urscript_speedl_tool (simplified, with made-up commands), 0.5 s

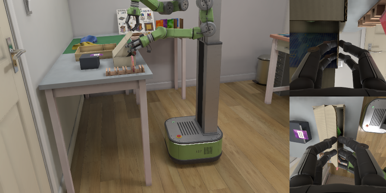R -105 226 1845, -20 98 -3, 97 20 16, 1, tips 18 -9 147, 18 9 147, -18 11 146, -18 -10 146. L -132 339 1716, -93 34 -14, 14 -1 -99, 0, tips 18 8 146, 18 -6 146, -18 -7 146, -18 7 146. Base. Camera 1357, -2 38 93, 100 6 0

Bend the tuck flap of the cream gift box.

right: speedl(in_tool([0.000, 0.023, 0.036, 0.18, 0.00, 0.00]), a=5)
right: rq_move(255)
right: set_thumb([0.000, 0.012, -0.003])
right: set_index([0.000, -0.013, -0.005])
right: set_middle([0.000, -0.015, -0.004])
right: set_ring([0.000, 0.016, -0.004])
left: speedl(in_tool([0.000, 0.000, 0.000, 0.00, 0.00, 0.00]), a=5)
left: rq_move(255)
left: set_thumb([0.000, 0.000, 0.000])
left: set_index([0.000, 0.000, 0.000])
left: set_middle([0.000, 0.000, 0.000])
left: set_ring([0.000, 0.000, 0.000])
set_base([0.000, 0.000, 0.000])
